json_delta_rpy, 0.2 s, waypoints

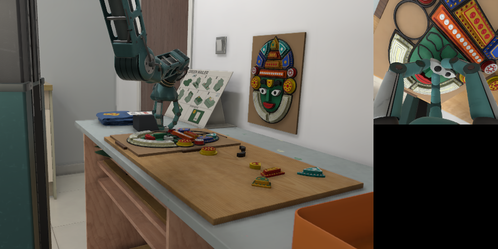R 296 375 74, 1 0 -100, 46 -89 0, 24, tips 0 -20 152, 18 10 152, -18 10 152. Base. Camera 67 -801 302, 25 95 -18, 97 -25 3

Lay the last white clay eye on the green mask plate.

{"arm": {"position": {"x": -11.2, "y": 22.1, "z": -5.2}, "rotation": {"roll": 0.1, "pitch": 0.6, "yaw": -10.3}, "grip": 0.06, "thumb": {"thumb_x": 0.0, "thumb_y": 3.7, "thumb_z": -1.6}, "index": {"index_x": -5.8, "index_y": -3.9, "index_z": -2.8}, "middle": {"middle_x": 6.3, "middle_y": -2.9, "middle_z": -2.8}}, "base": {"forward": -0.1, "left": 0.0, "turn_left": 0.0}}
